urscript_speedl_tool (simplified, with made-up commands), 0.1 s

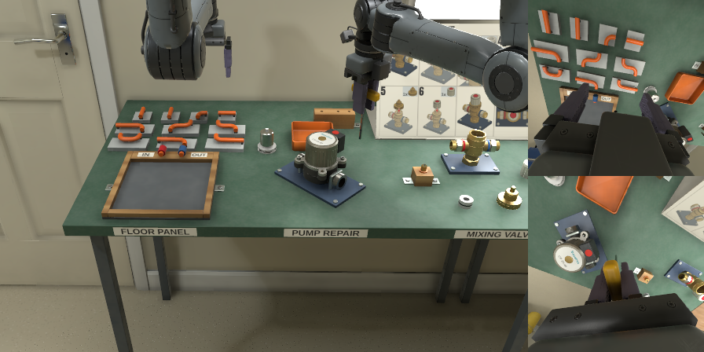R 224 526 1051, 0 100 0, 80 0 60, 21. L -141 515 1218, 0 100 0, 100 0 -1, 94. Base. Camera 701, 0 56 83, 100 0 0

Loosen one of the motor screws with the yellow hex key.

right: speedl(in_tool([-0.010, -0.036, 0.003, 0.00, 0.00, 0.00]), a=5)
right: rq_move(215)
left: speedl(in_tool([0.000, 0.000, 0.000, 0.00, 0.00, 0.00]), a=5)
left: rq_move(0)
set_base([0.000, 0.000, 0.00])
